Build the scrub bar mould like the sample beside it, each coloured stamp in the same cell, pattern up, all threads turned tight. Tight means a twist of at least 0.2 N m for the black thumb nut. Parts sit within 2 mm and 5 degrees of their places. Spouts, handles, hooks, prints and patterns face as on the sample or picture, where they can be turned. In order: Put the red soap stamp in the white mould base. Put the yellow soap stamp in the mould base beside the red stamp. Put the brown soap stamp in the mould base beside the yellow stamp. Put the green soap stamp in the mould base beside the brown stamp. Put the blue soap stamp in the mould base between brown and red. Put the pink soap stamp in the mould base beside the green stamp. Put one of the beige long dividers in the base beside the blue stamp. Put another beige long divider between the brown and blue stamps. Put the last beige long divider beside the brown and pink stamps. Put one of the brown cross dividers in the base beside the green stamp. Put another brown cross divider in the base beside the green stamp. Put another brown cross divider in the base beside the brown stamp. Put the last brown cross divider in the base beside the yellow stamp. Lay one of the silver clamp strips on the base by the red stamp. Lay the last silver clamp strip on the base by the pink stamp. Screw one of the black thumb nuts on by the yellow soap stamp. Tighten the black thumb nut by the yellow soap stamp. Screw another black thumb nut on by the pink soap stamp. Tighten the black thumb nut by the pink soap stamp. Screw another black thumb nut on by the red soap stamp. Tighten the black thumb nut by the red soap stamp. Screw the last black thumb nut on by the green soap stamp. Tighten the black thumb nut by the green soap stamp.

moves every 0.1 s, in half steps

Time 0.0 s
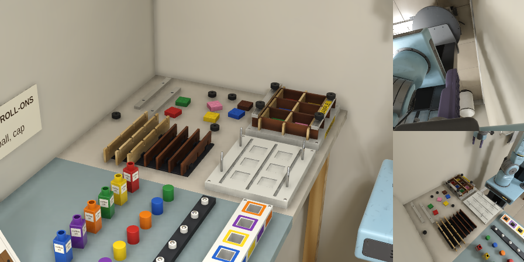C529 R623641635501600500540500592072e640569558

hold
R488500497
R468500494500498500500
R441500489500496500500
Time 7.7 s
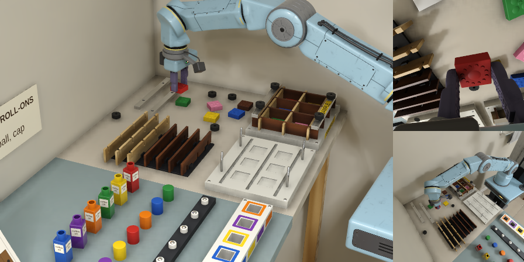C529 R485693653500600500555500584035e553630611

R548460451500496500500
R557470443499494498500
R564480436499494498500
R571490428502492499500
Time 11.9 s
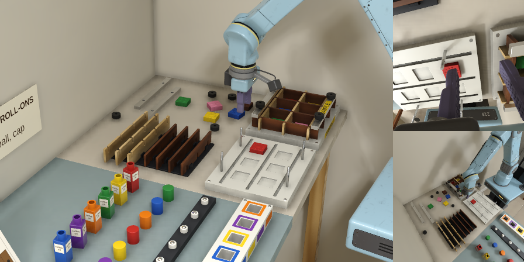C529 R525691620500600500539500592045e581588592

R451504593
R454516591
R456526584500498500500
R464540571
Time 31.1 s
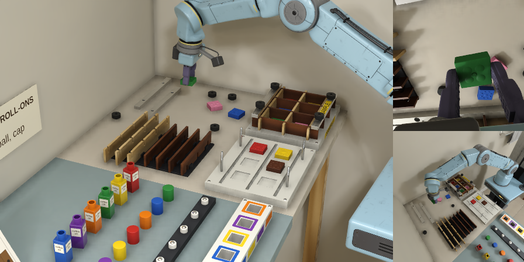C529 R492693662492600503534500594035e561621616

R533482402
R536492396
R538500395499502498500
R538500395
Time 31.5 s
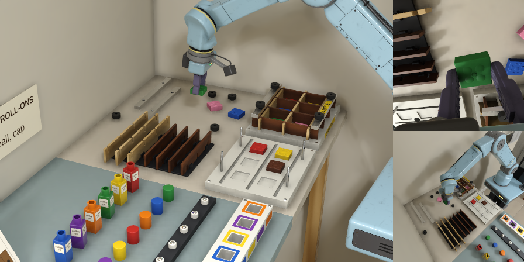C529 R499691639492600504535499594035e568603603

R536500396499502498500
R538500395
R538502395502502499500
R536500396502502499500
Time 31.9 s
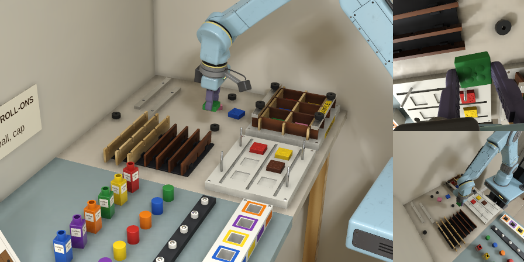C529 R507691616492600504537499593035e573592590

R535500395499502498500
R536500396
R536504399500502500500
R534508403500502500500
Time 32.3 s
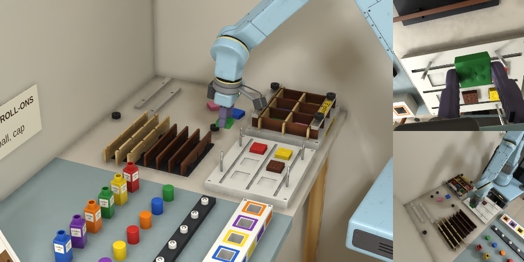C529 R515691594492600504538499592035e578586578

R532516407
R529526417499502498500
R525540428
R520552444
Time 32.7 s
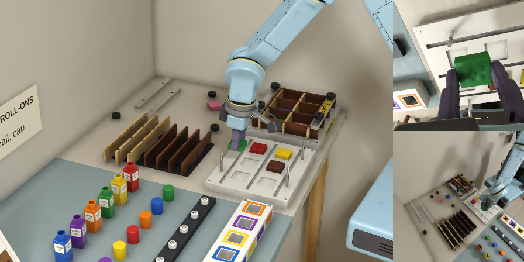C529 R521697575493600504539499592035e579585569

R514554462
R508548481
R502532493
R500514500
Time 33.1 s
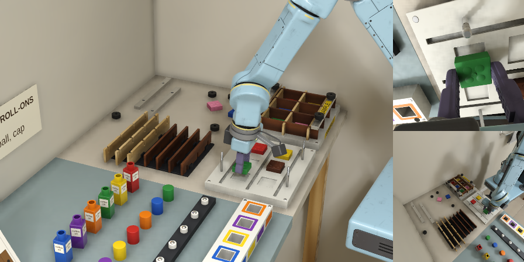C529 R523707570493600504539499592035e573588566

R500502500
hold
hold
R498512501501500502500
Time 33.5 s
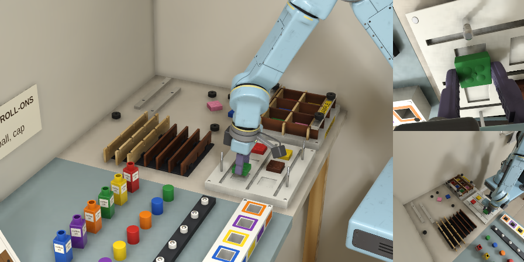C529 R523707570493600504539499592035e573589566

R497524502
R497524502501502502500
R498516501
hold
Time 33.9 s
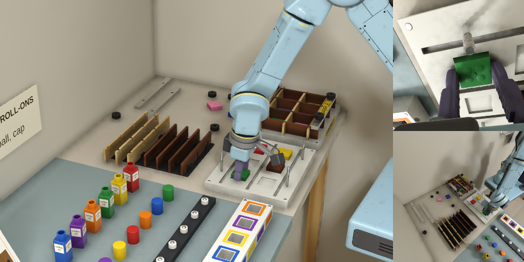C529 R523712570492600505540499592035e569591565

hold
R500502500500498500510
hold
hold
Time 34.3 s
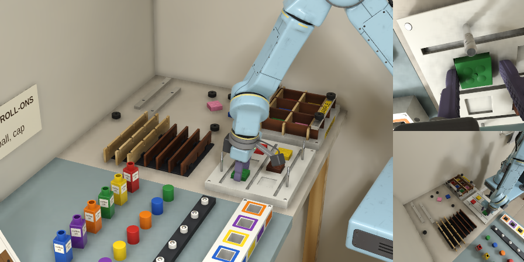C529 R523712570492600505539499592045e569591565

hold
R500496500
R500480497
R500458497
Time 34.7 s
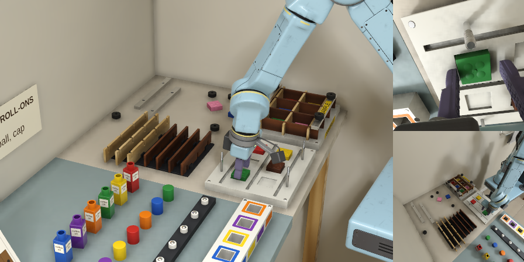C529 R523709570492600505539499592045e570590565

R500440520499502498500
R501430550498504497500
R501444580498506497500
R503464599496506495500
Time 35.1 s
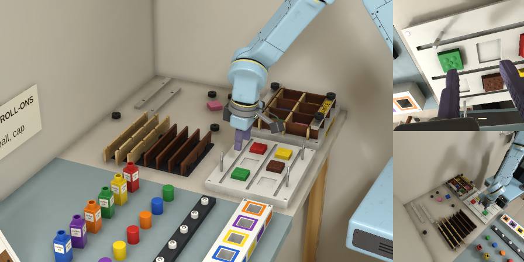C529 R523696583494600503542499591045e579584571

R504484608495506494500
R502490612496506495500
R502496612498506494500
R502500612497508492500
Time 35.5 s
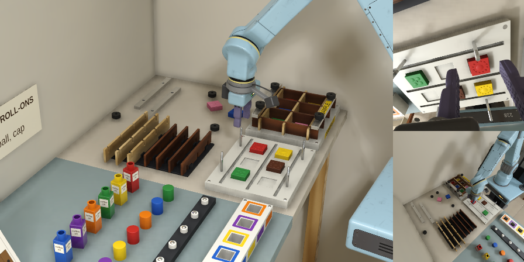C529 R524695607499600501547500588045e580586584

R504500610495508494500
R504500610496506495500
R502502607498506494500
R502504604498506494500
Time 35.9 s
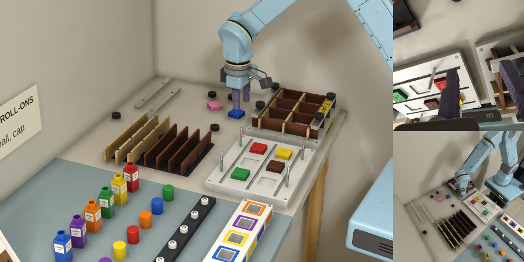C529 R525695630503600498551500586045e578592597

R504510600498506494500
R503518593499506496500
R502532582499506496500
R502540569499504496500
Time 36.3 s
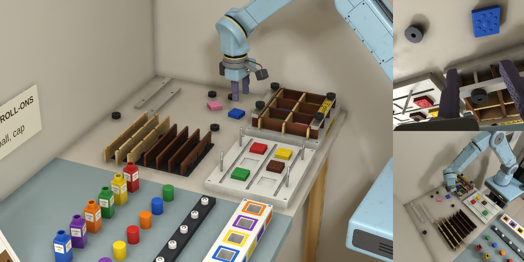C529 R526700649507600496555499584045e575600608

R501542544499502498500
R500538520500502500500
R499522506
hold
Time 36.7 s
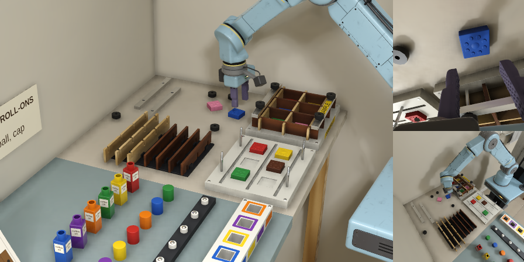C529 R526706654508600496555499583045e572606614

hold
hold
R496514505
R491526512
R490536513
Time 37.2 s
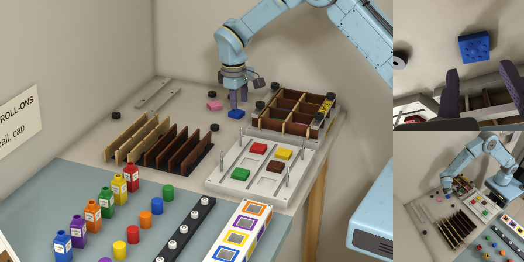C529 R525709655508600496555499583045e571609615

R493536510
R497532510
R502522506
R501512502
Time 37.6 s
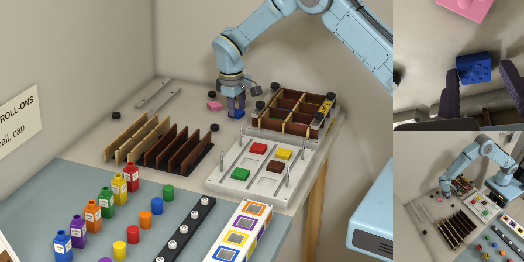C529 R524716657508600496555499583045e569613618

hold
hold
R502500499499500498460
R500500500499500498460
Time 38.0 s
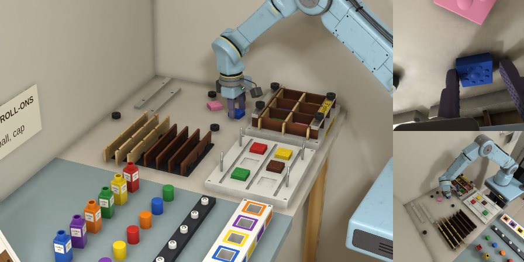C529 R524716657508600495555500583042e568614618

R500500500500500500460
R500500500500500500462
hold
hold
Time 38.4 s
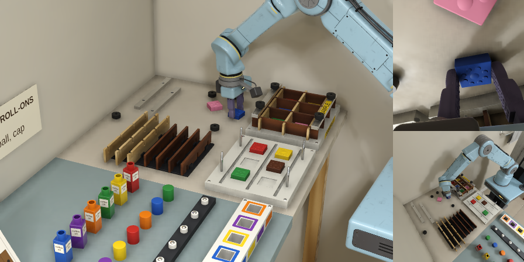C529 R524716657508600495555500583035e568614618

R500496500
R498480501
R498458501
R500430490
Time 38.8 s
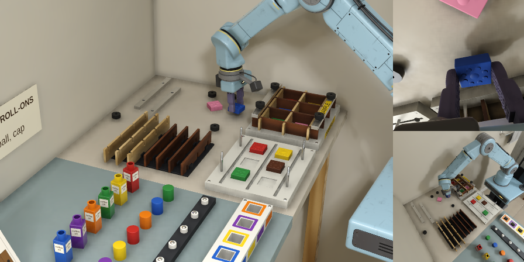C529 R524710657508600495556499583035e569612617

R501414474500498500500
R503416448500496500500
R507432424500494500500
R508452406500492500500
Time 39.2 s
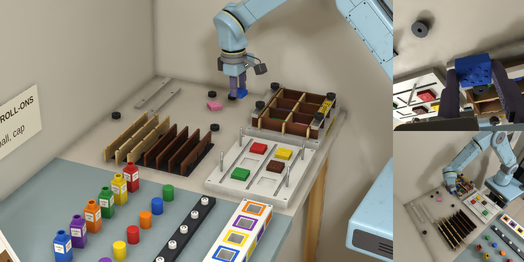C529 R525693644508600496553499585035e575599607

R509472397500492500500
R510488394499492498500
R510494391499492498500
R508500393500492500500
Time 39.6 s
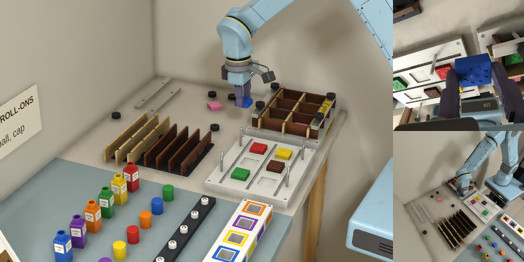C529 R527691621508600496548499588035e579590595

R508502393500492500500
R509506397500494500500
R510512401500494500500
R507522411499492498500
